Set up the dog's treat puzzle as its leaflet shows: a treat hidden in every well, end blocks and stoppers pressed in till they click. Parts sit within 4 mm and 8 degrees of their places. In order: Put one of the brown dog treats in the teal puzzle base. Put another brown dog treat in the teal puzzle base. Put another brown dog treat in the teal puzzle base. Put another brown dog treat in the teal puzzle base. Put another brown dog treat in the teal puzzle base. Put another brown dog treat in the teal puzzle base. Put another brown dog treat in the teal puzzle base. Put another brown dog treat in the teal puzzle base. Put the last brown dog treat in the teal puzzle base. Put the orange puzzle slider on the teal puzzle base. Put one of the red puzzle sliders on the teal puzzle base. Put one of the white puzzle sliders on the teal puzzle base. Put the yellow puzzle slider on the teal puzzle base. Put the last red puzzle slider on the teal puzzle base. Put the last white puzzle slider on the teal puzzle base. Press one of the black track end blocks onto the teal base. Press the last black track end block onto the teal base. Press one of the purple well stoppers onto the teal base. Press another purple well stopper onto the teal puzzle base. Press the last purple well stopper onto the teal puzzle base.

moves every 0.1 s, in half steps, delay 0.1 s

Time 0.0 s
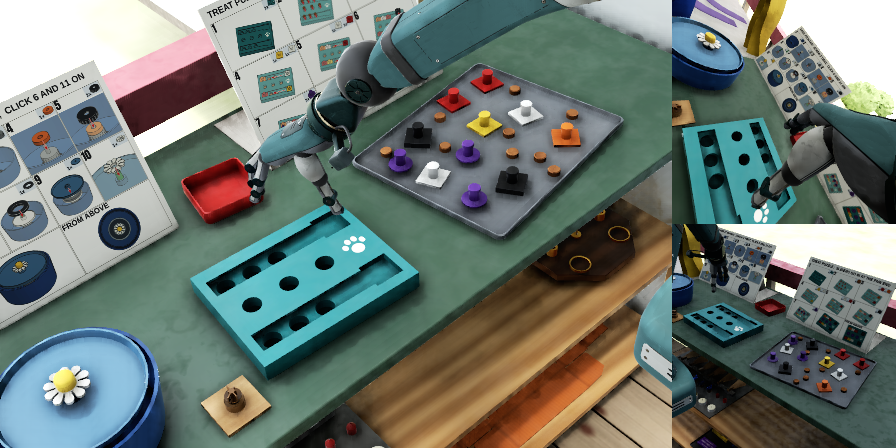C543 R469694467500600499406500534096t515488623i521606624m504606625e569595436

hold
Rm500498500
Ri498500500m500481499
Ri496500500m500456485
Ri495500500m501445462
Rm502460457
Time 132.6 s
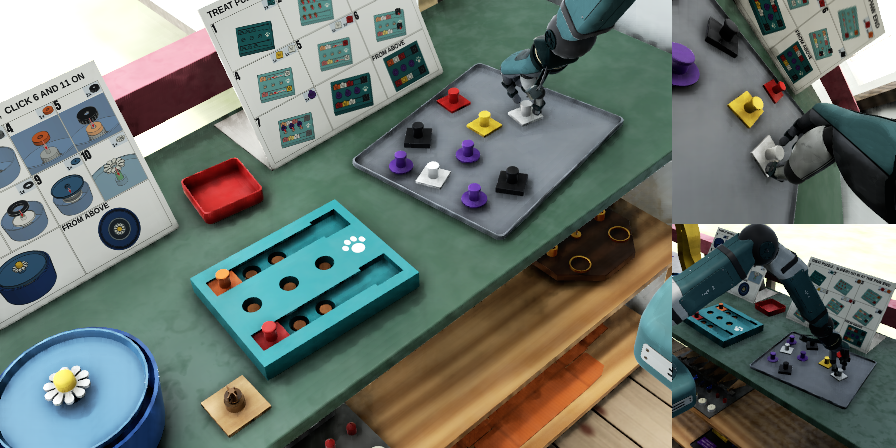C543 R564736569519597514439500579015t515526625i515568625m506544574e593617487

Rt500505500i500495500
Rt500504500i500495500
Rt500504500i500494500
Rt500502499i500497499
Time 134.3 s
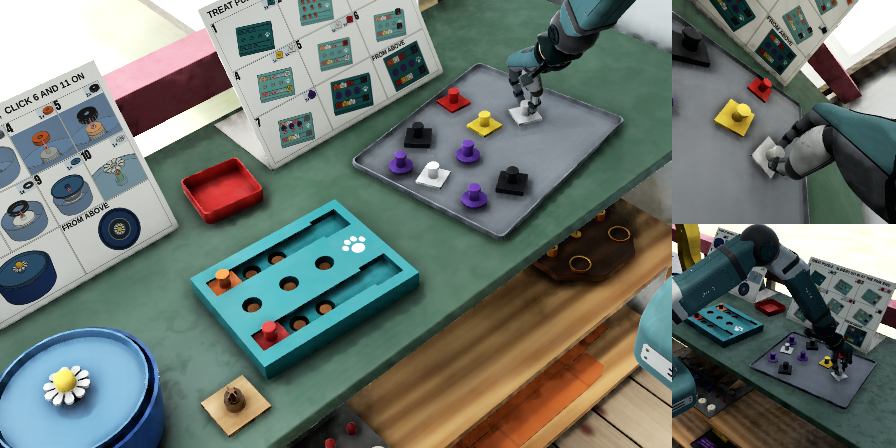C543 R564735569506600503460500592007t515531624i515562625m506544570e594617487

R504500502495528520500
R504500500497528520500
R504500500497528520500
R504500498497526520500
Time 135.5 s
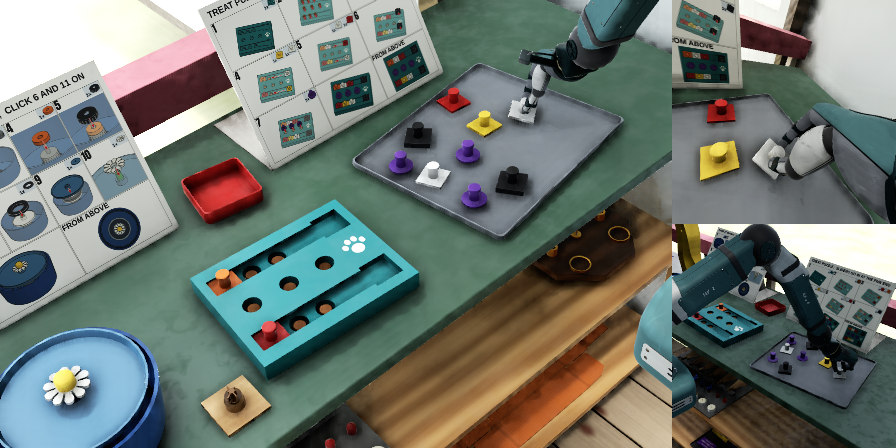C543 R564732569465593505514500599007t515531624i516562625m506544570e597613485

R448446464499476488500t502506499i500495499m500500499
R433466453499470486500
R427486449499468486500
R426496445501468486500
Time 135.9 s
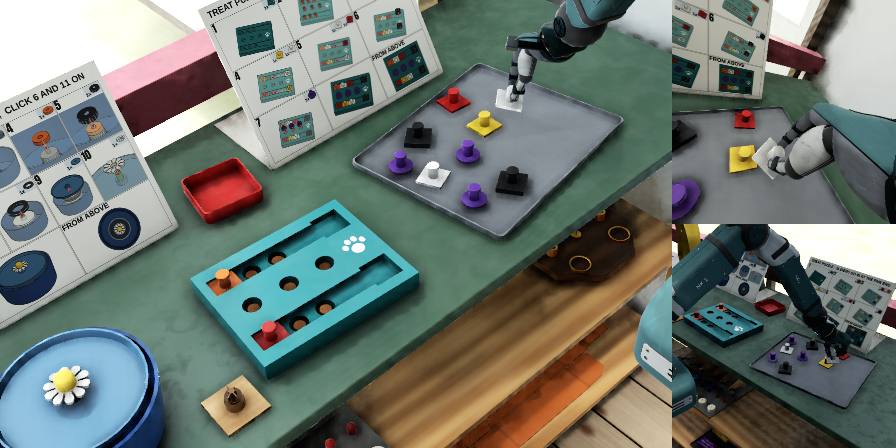C543 R555723562472596500498500600007t516531625i515562626m506544569e594607479

R422500442501468488500
R416500438501470492500
R415498434500474494500
R413498432500476498500
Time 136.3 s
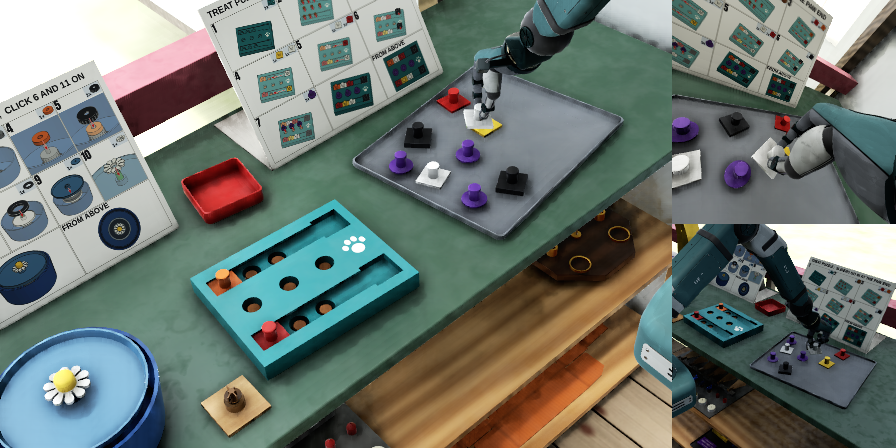C543 R539723550482598495475500597007t516531625i515562626m506544569e587605474

R413500432500478500500
R413500434500480500500
R413500434500480500500
R413500432500480502500
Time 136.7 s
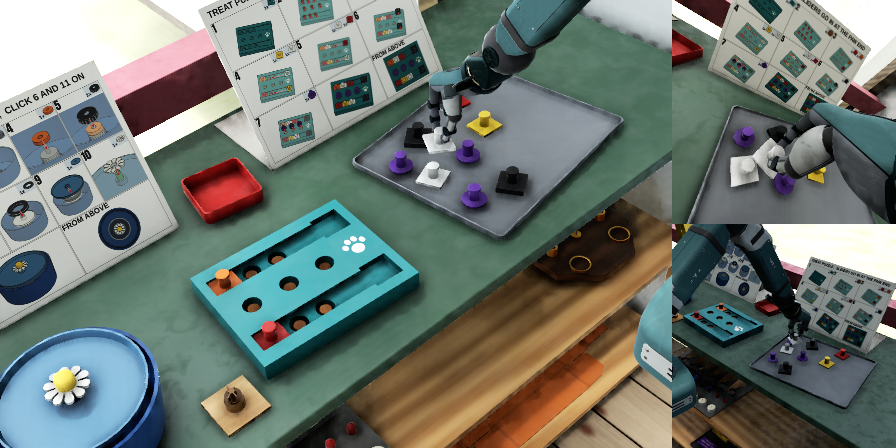C543 R519722534484599493457500590007t516531625i515562626m506544569e578605467

R413500430500480502500
R415500430500480500500
R415500432500480500500
R413500432498482500500
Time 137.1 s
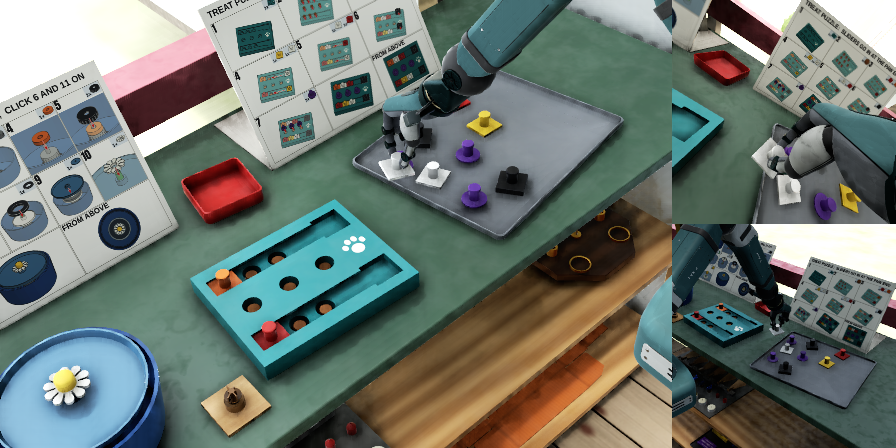C543 R503722521486599491445500583007t516531625i515562626m506544569e572606463

R415500432498482500500
R418502434500482502500
R426504441500484502500
R445514456500488502500t500506499i501495499
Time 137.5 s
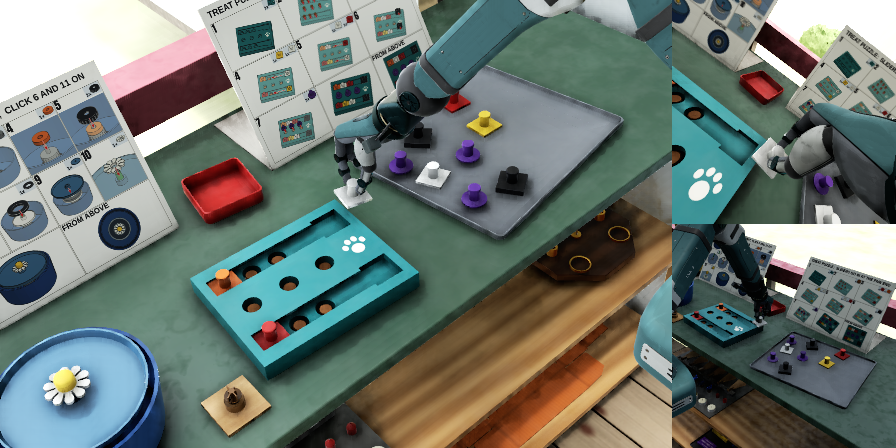C543 R484723506487598488434500575007t516531625i515562626m506544569e564609457

R466520472
R485514485500498500500
R496504494500498500500
R500500498
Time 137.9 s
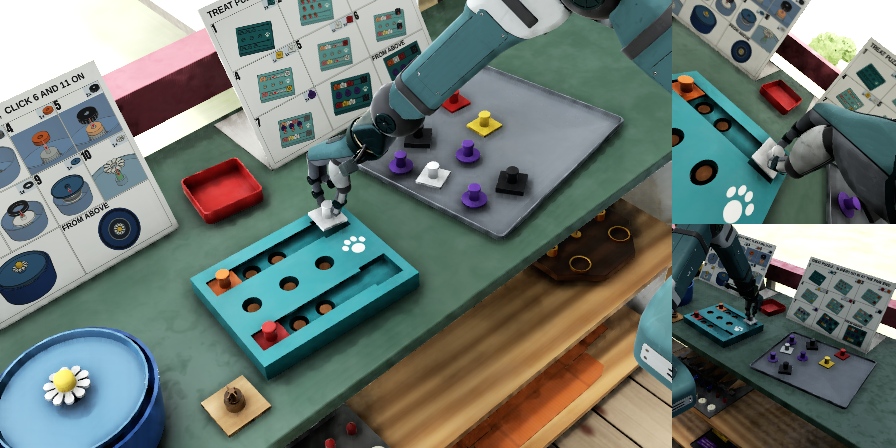C543 R476726500488598487429500571007t516531625i516562626m506544569e559613456

hold
hold
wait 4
R500502502497498492500
R500504502493498485500
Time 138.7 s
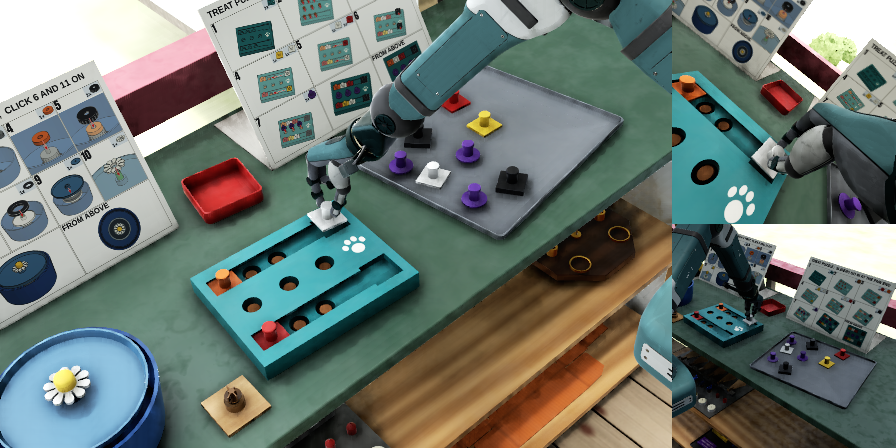C543 R476726499488598488429500571007t516531625i516562626m506544569e559613455

R500506502495498488500
R500506502
R500504500500500500500
R500504500
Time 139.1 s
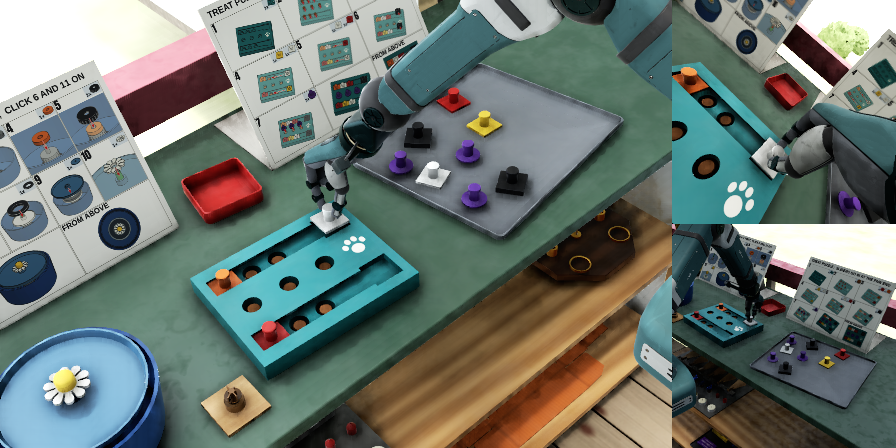C543 R476727500496599484428508569007t516531625i516562626m506544569e558615456

R500506500
R500508500
R500510500
R500512500
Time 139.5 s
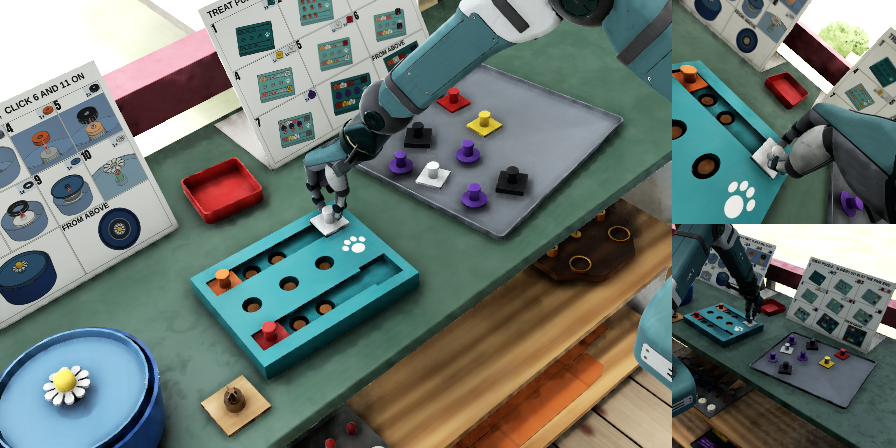C543 R476729500495599484428508569007t516531625i516562626m506544569e557615456

R498510500
R498508498
R500506498
hold
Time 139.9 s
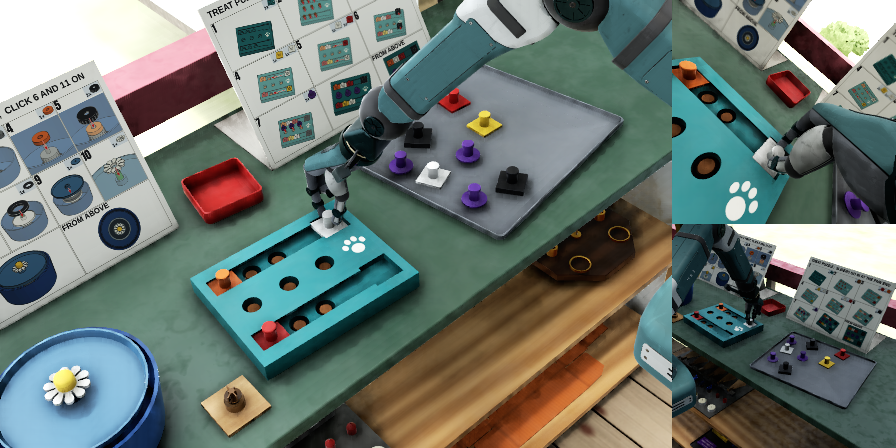C543 R476731500495599484428508569007t516531625i516562626m506544569e556617457

hold
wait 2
R490500493
R477500484498500502500
R464500473496502504500
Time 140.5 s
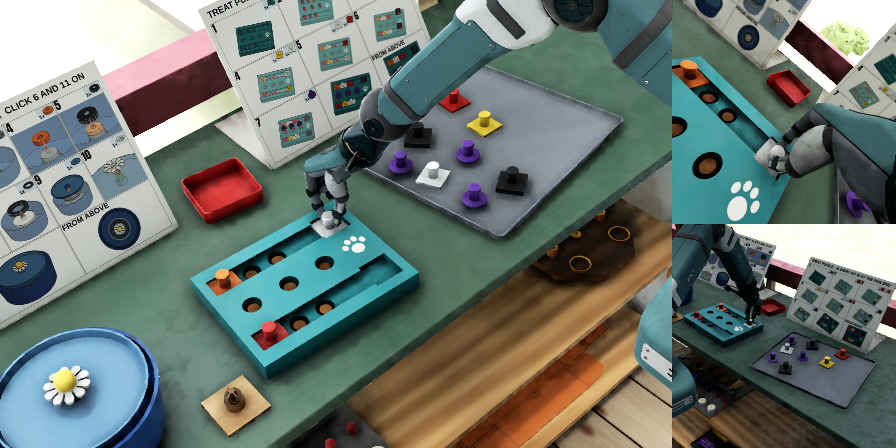C543 R475731498495599484428508569007t515531625i516562626m506544569e555618456

R454500467496502506500
R445500462496500506500
R441500458496500506500
R439500456494500506500
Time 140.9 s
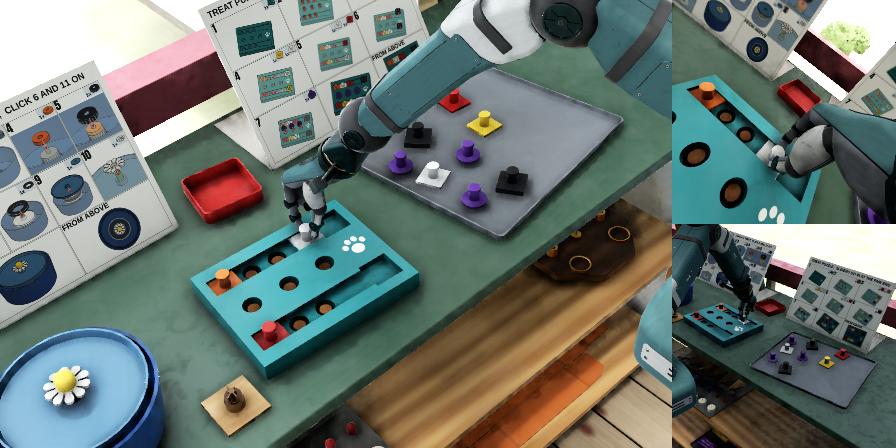C543 R466731492492598480428508569007t515531625i516562626m506544569e552620454

R441500456493502508500
R445500458495502508500
R451502462496500506500
R460500471496500504500
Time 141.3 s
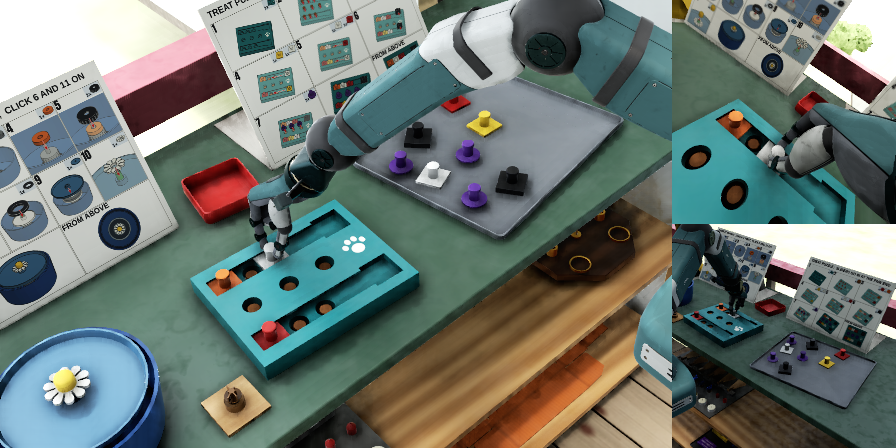C543 R453731482487596476429508570007t515531625i516562626m506544569e547626450

R473500480498500504500
R487500489
Rt500504499i500496499
Rt500501500i500499500
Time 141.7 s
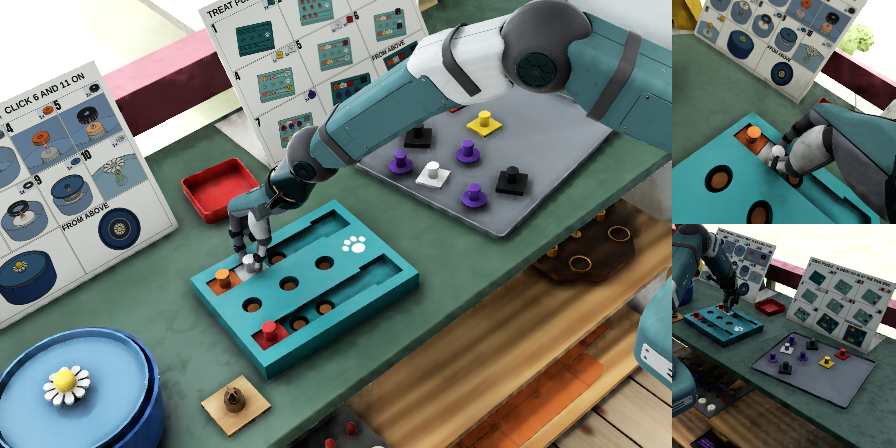C543 R446731478485596474428508569007t515531625i516562626m506544569e544629448

Rt500499500i500501500
Rt500497500i500503500
Rt500495500i500505500
Rt500494499i500507499m500500502
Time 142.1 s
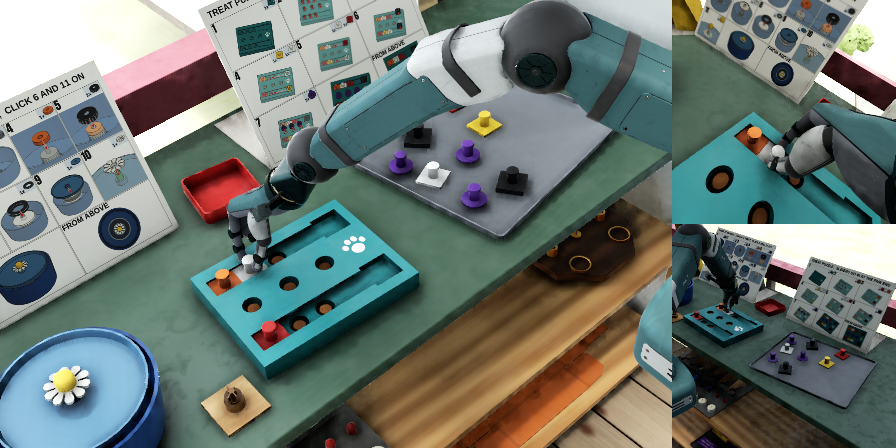C543 R446731478485596474428507569009t515529625i516564626m506544569e544629448

Rt500496499i500504499
Rm500500502
Rt500500501m500500502
Rt500501500m500500502
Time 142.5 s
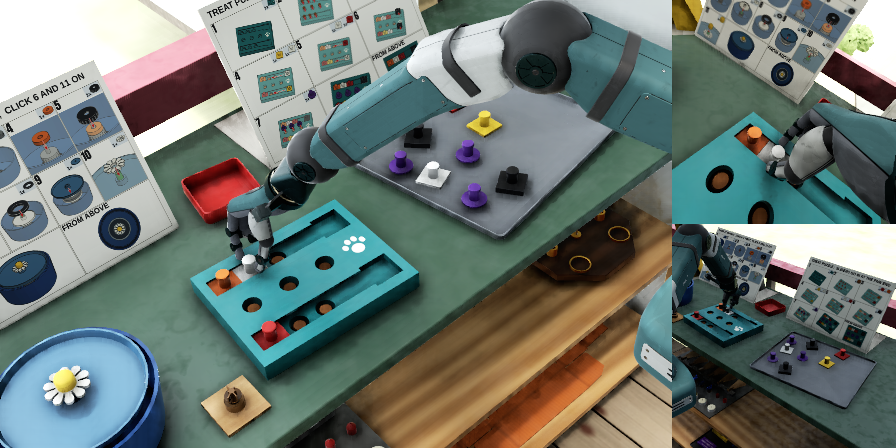C543 R446731478485596474428507569017t515524625i516569625m506544572e544629448

Rt500501500m500500502
Rm500500502
hold
R502496502
R511482511500502500500m500500501
R524470524500506500500
R545474543500508498500
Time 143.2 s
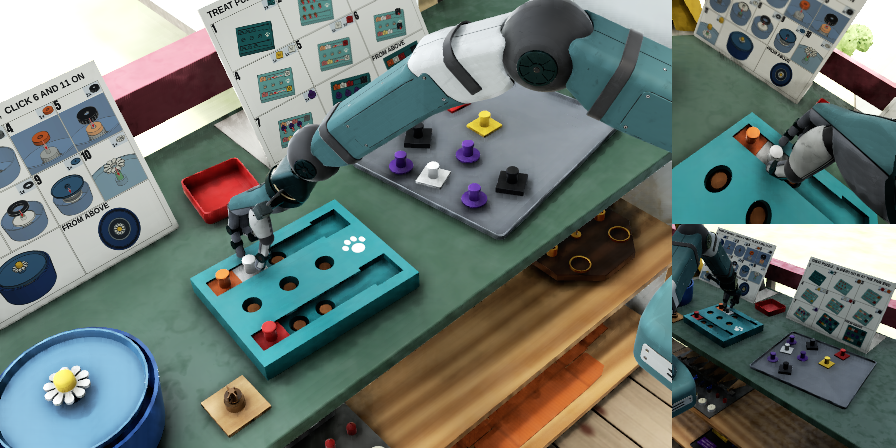C543 R447730479485596475429507570016t515525624i516569625m506544574e545628448

R564486557502508496500t500498500i499501500
R574494563506504494500
R576496566509498493500
R576498566511494491500
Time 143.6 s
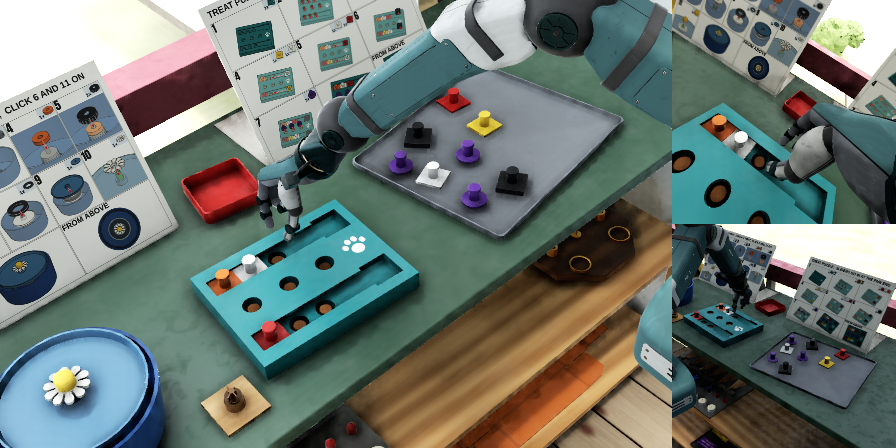C543 R460726490486596477432507573018t515524624i515570625m506544574e552620452

R576500566513490489500
R576500566515488487500
R575498568515486487500
R577500568517484487500
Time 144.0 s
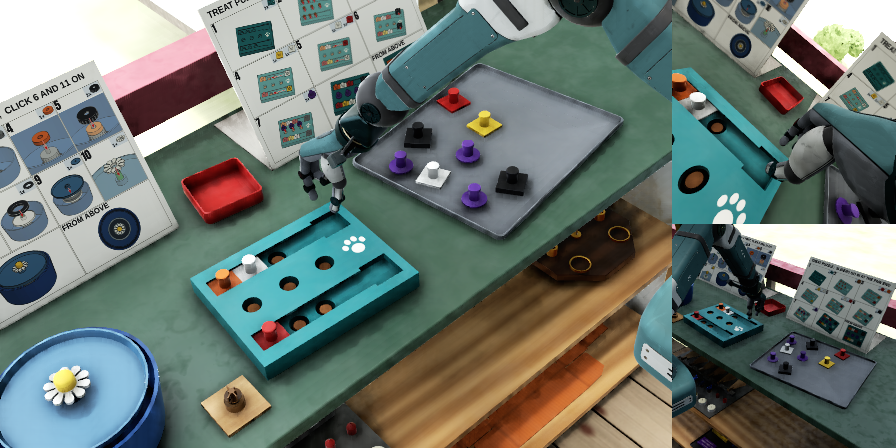C543 R476726504494599487428505569019t515523624i515570625m506544574e558615458

R576500566519484487500
R578500566519484487500
R578500566519486487500
R578500566519488489500
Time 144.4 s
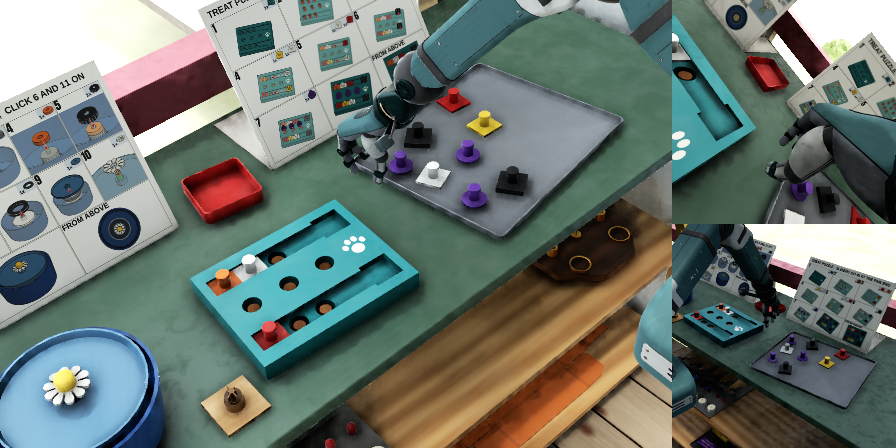C543 R495726521506600502420503560019t515523624i515570625m506544574e567611464

R578500566519488489500
R578500566517492489500
R580500566517494491500
R580500566517498493500
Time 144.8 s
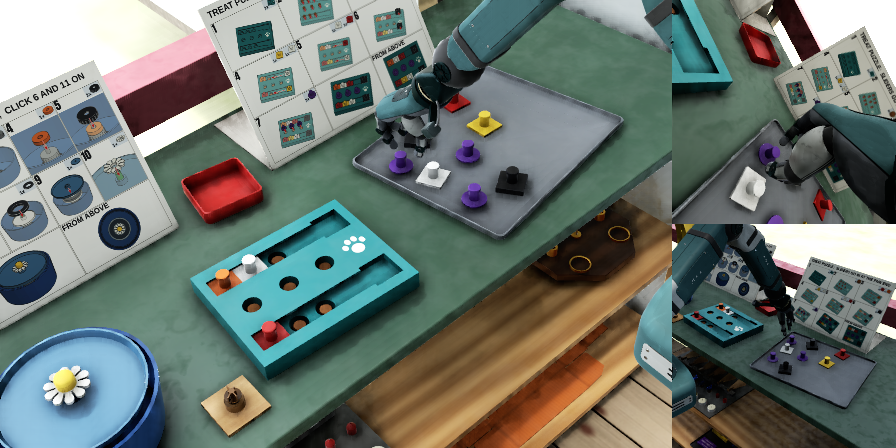C543 R510726533512598515416502554019t515523624i515570625m506544574e572610468

R580500566513502493500
R579500568510506495500
R579502570506510496500
R576502566504514498500
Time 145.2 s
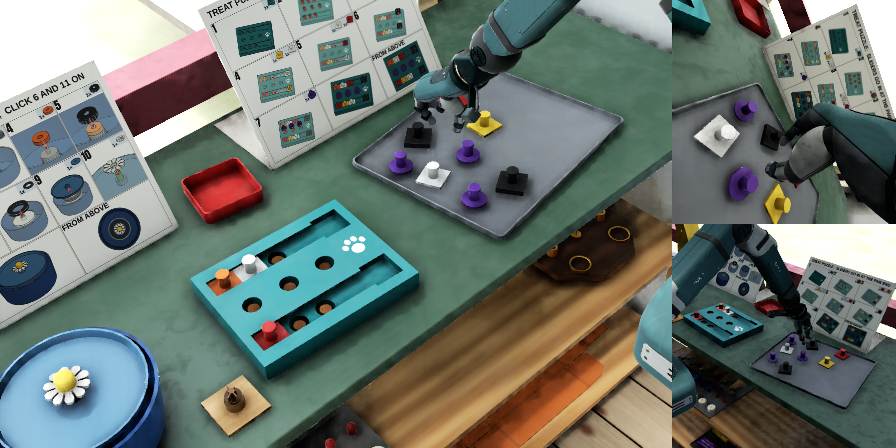C543 R529726550517595525417500556019t515523624i515570625m506544574e581610475

R568506559502514500500
R553514544500512500500
R534520530500508500500
R517514515
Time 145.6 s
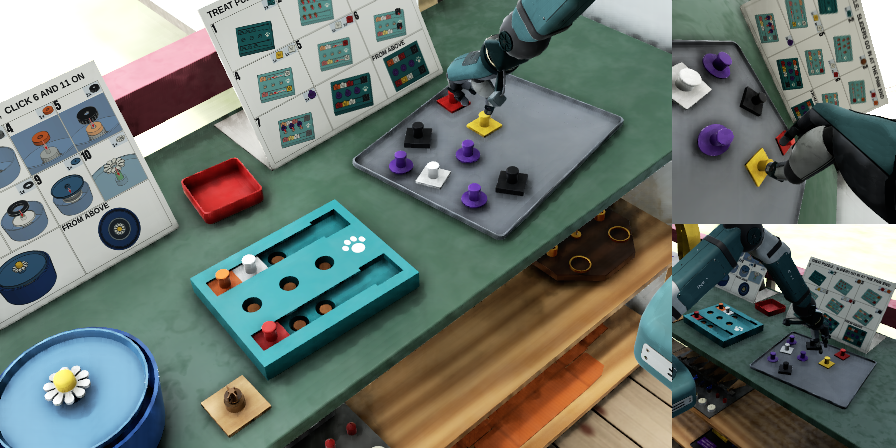C543 R541728560519595524422500563019t515523624i515570625m506544574e584612479

R506506504
hold
hold
hold
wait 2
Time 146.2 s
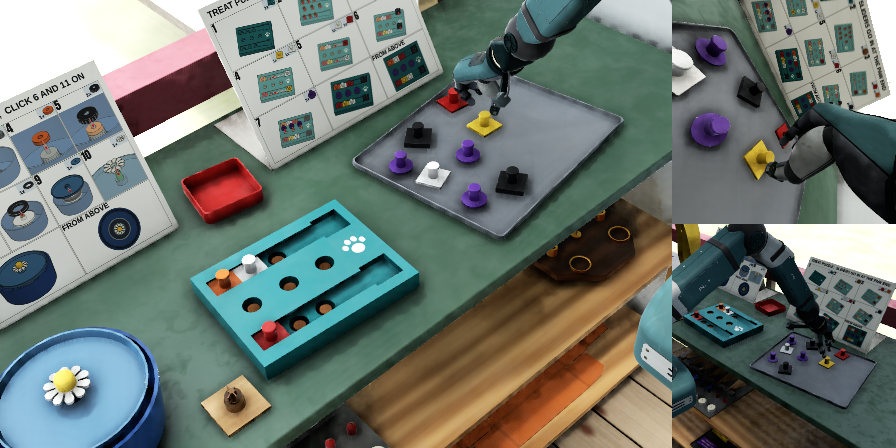C543 R543729562520595524423500564019t515523624i515570625m506544574e585614481

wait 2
R504514502
R508526507500502500500
R505528508
R506524506
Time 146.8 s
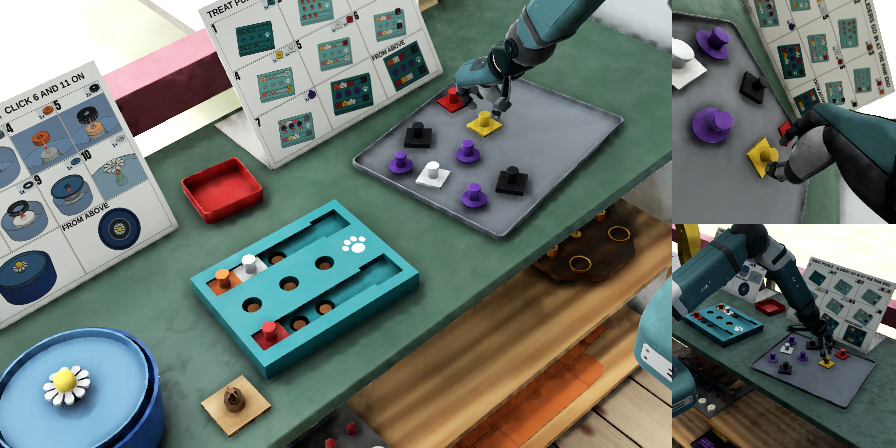C543 R544733563520595523424500565019t515523624i515570625m506544574e585616482

R504512502
hold
hold
Rt500506500i500496500
hold
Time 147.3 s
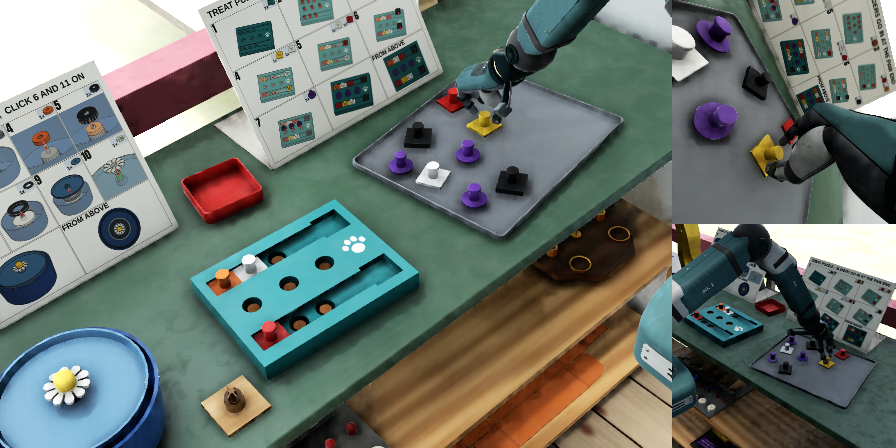C543 R544735564520595524424500565019t515523624i515570625m506544574e584618484

Rt500505500i500496500
Rt500505500i500496500
Rt500504500i500496500
Rt500504500i500495500
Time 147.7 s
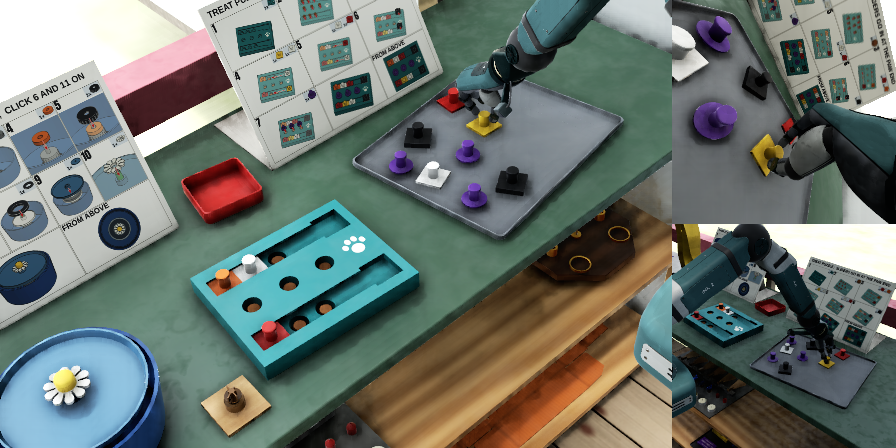C543 R544735564520595524424500565009t515530624i515565625m506544574e584618484

Rt500500499i500499500
Rt500504499i500497499m500500499
Rm500500497
Ri500496499
Rm500500497
Rm500500497
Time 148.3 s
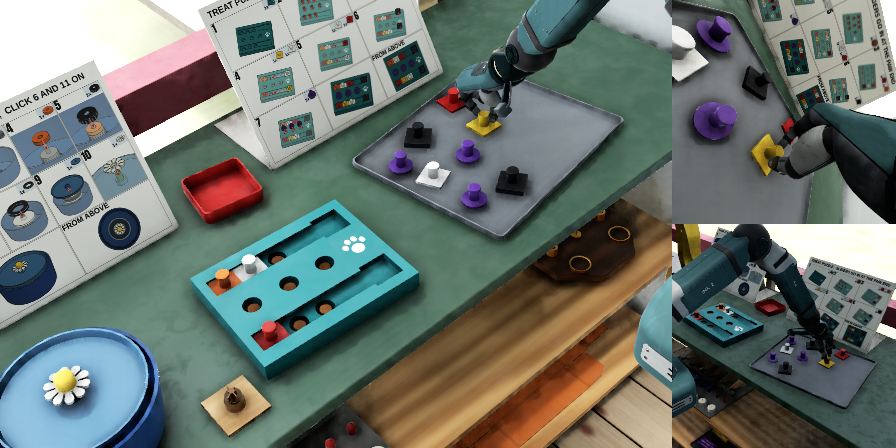C543 R544735564520595524424500565007t515532624i515564625m506544571e584618484

Rm500500497
R500500500496506504500
R502500502489516509500
R502500504487522513500
R502500504487524515500
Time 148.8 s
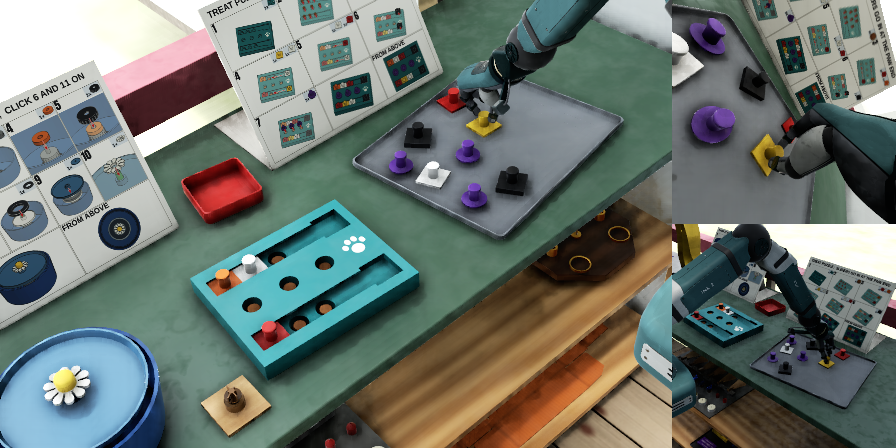C543 R544735564517597517430500571007t515532624i515564625m506544568e585618484

R502500502487526515500
R504500502487528515500
R504500504489528517500
R504500502491528517500
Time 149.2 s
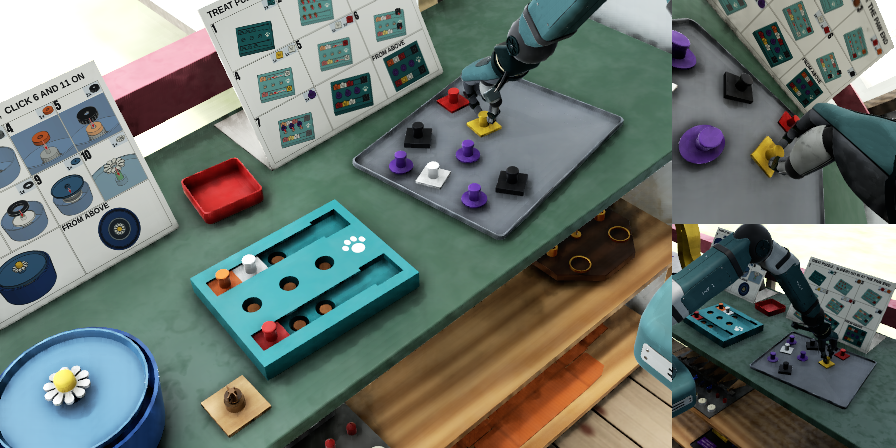C543 R545735564510599506443500582007t514532624i515564625m506544568e585618485

R504500502491528517500
R504500502491528517500
R504500502493528520500
R504500500495528520500
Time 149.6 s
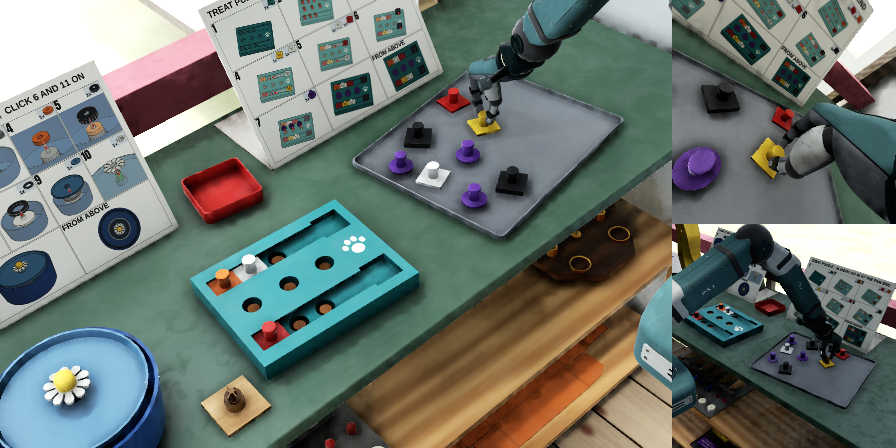C543 R545735564497600498462500593007t514532624i515564625m506544568e586618485

R504500500495528520500
R504502500497526520500
R504502500497524520500
R504502500497524520500t502504499
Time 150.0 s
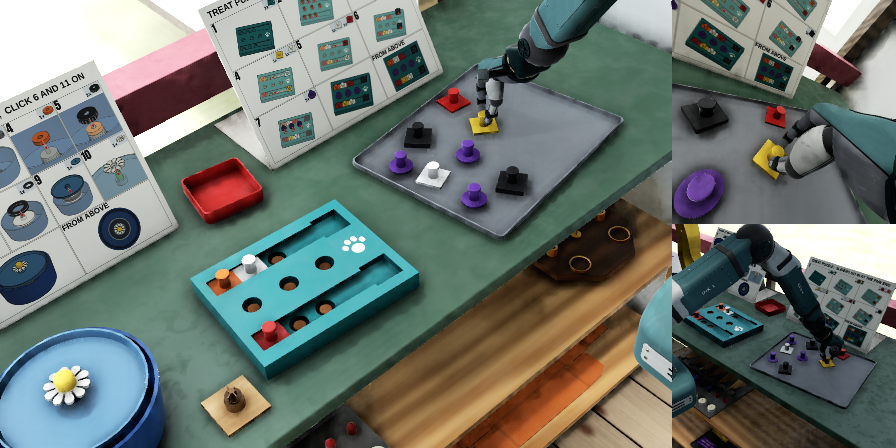C543 R545735564481598497483500598007t514532624i515564625m506544568e587618485

R504502498499524520500
R504502498501522520500
R504502498501522520500
R504502498501520520500
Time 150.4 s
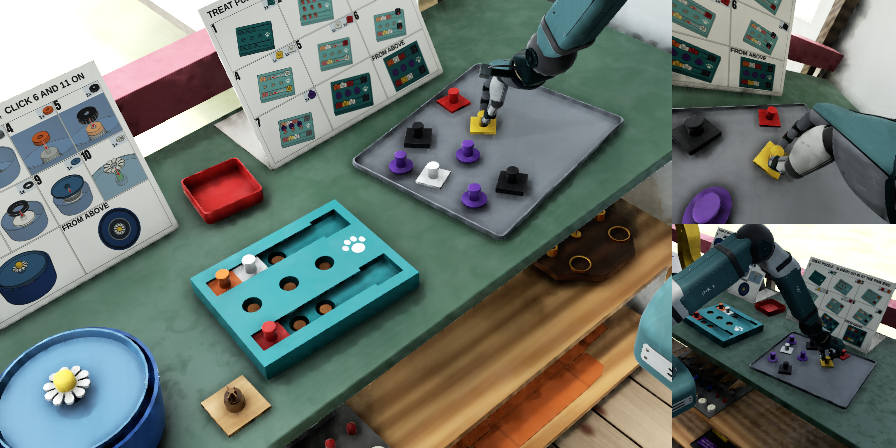C543 R545735564466594501501500600007t516532624i515564625m506544568e588618485

R504488498501514514500
R500464498500502502500
R489446481498490494500
R473442456499480488500
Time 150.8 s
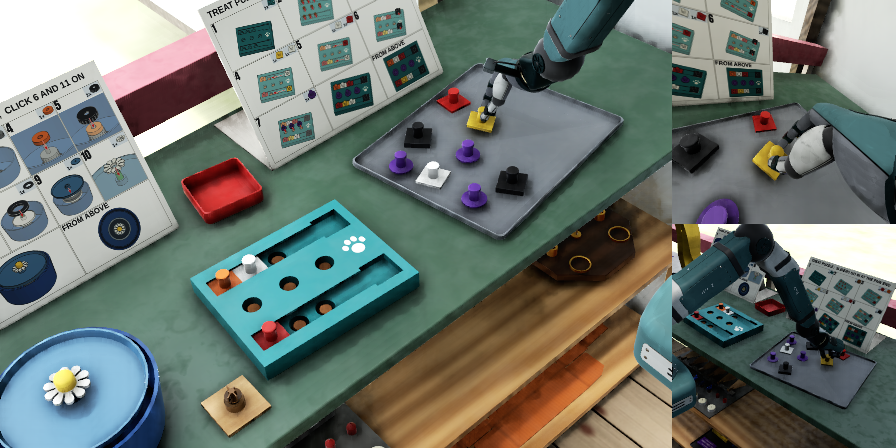C543 R545730563458591504509500600007t516532624i515564625m506544568e589613482

R461454435501474486500
R453476424501470484500
R448492418499468484500
R446498414501468486500
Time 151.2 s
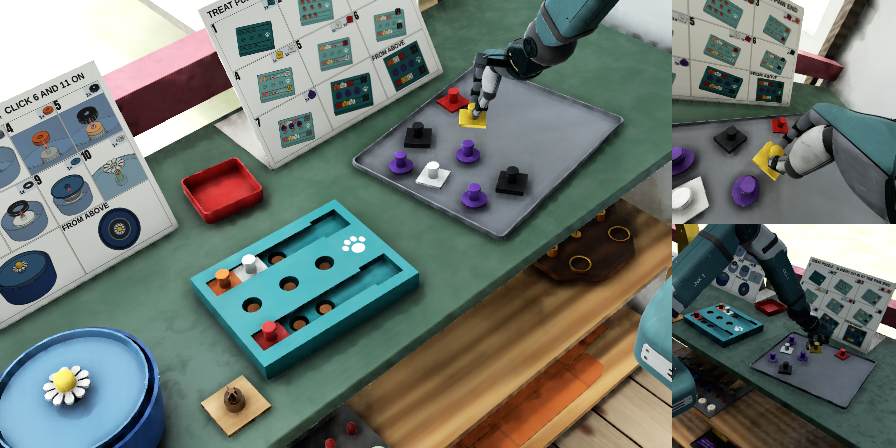C543 R538723551467594498492499600007t516532624i515564625m506544568e588606475

R444500408501470490500
R445500406500476496500
R445500404500480500500
R445498404498480500500t499503499
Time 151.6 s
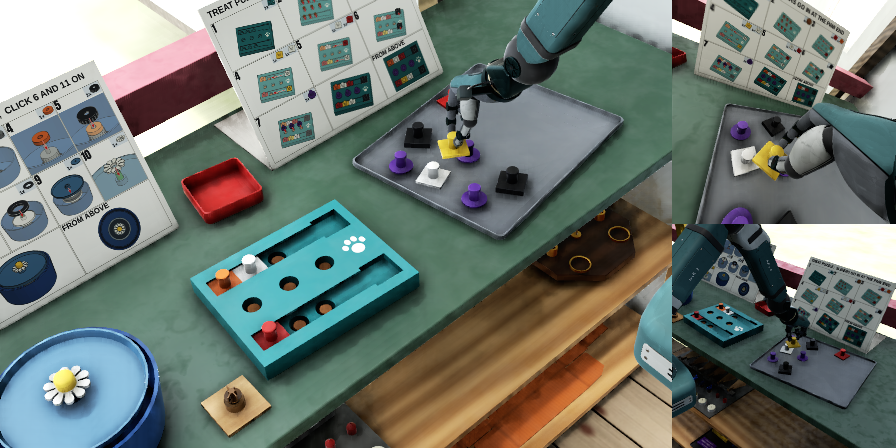C543 R528723531475597493471500596007t516532624i515564625m506544568e583601467

R445500404498478500500
R443500404500478500500
R445500404498478500500
R445500404498478500500
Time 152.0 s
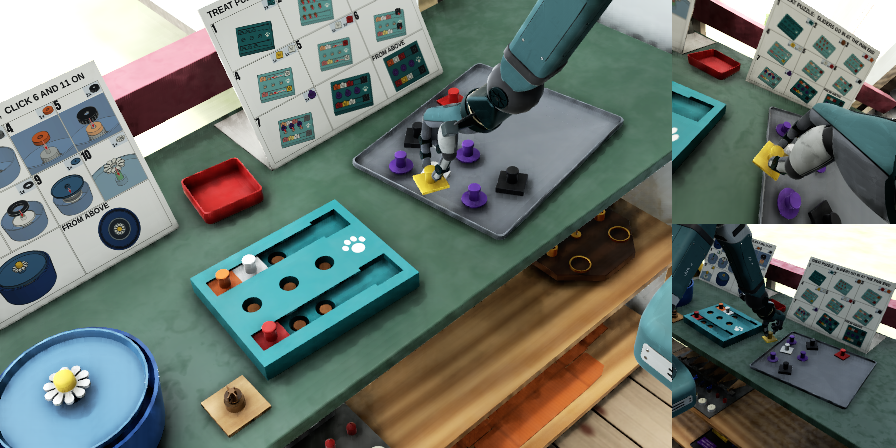C543 R516722511477597489456500590007t515532624i515563625m506544568e578598459

R445500402500478502500
R445500402500478502500
R445500404498478500500
R448504408498478500500
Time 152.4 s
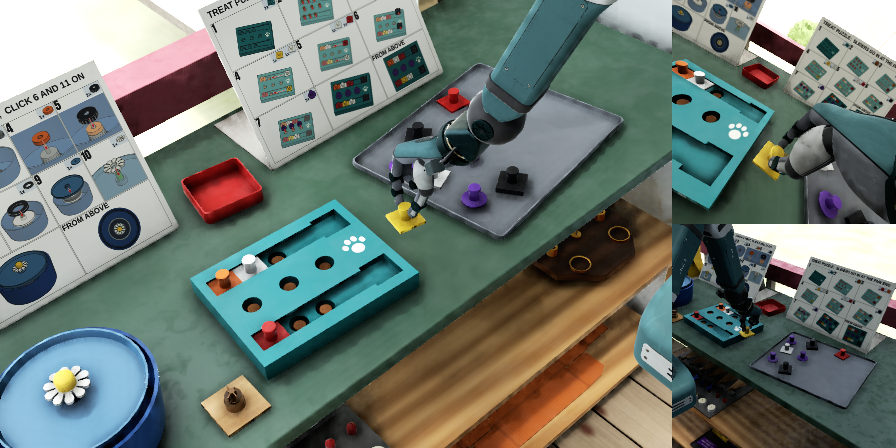C543 R504722487479597485440500580007t515532624i515563625m506544568e572597448

R457510425500482500500
R470518448500488500500
R482518471498494500500
hold
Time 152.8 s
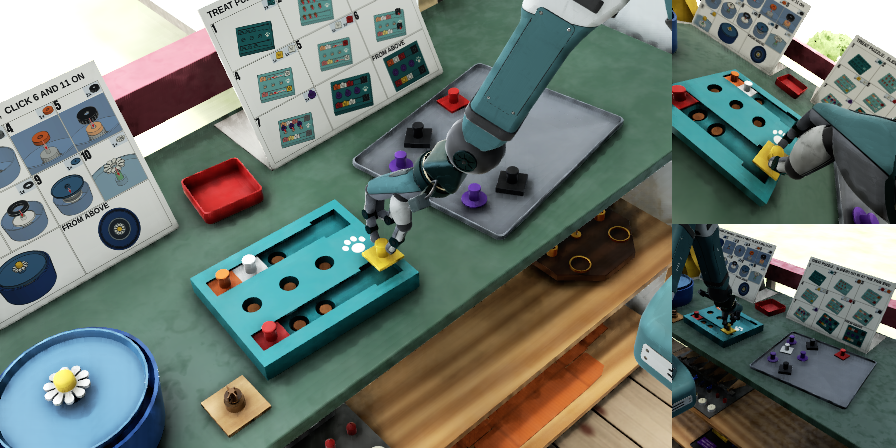C543 R497725475481597482431500572007t515532624i515563625m506544568e568599445

R498502496
R500500498500500502500
hold
hold
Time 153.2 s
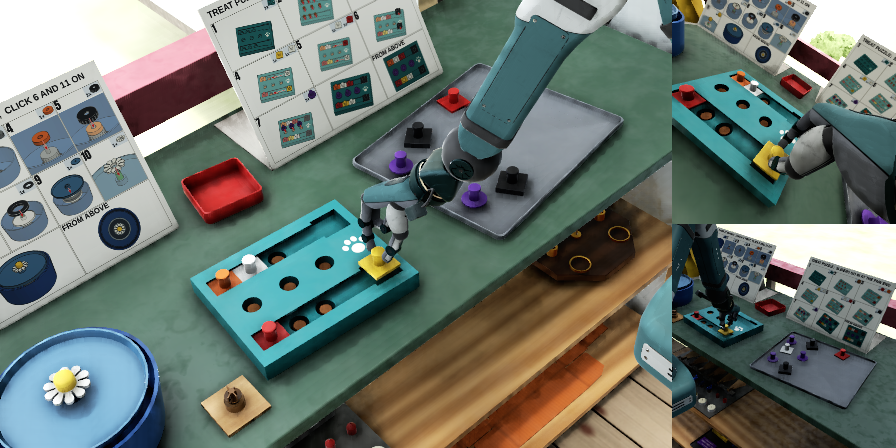C543 R496726473481597482430500572007t515532624i515563625m506544568e567599445

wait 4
R502504500
R504508500500502502500
R504508500
R502506500500502502500
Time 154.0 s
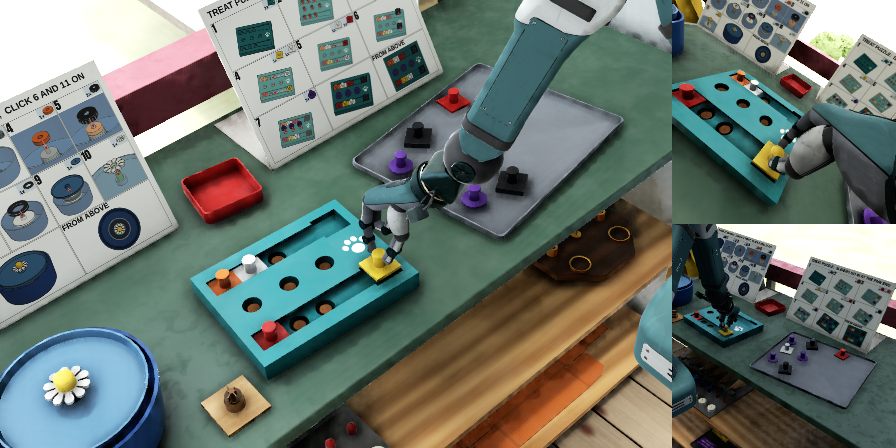C543 R496727473480596482431500572007t515532624i515563625m506544568e566600445

R500506500
R500506500
R500508500
R500510500
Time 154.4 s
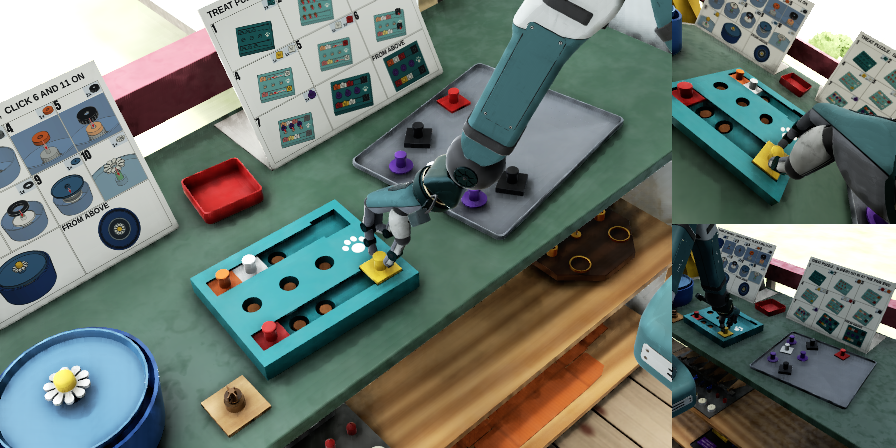C543 R496728473479596482432499573007t515532624i515563625m506544568e565601446

R498512500
R498510500
hold
hold
